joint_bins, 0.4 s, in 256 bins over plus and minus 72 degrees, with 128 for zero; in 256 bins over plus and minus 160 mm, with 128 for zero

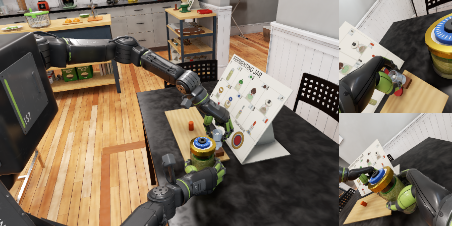R joints 41 34 -79 92 132 18 2, 519 19 90, 18 95 -27, 98 -19 0, 69, tips 15 5 125, 21 89 126, 4 90 126, -13 91 122, -28 87 109. L joints 77 37 -96 82 61 -42 34, 600 146 88, 0 0 -100, -92 40 0, 27, tips 15 -26 124, 24 -68 125, 5 -69 125, -10 -40 62, -21 -39 56. Torso joints 396. Base. Camera 390 -559 610, 6 87 -50, 99 -10 -7

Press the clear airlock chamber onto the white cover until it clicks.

127 128 129 127 127 127 128 145 128 128 128 128 128 128 128 128 128 128 128 128 128 128 128 139 131 130 137 137 118 126 32 128 129 129 128 128 128 128 128 129 128 127 126 128 128 127 130 128 128 128
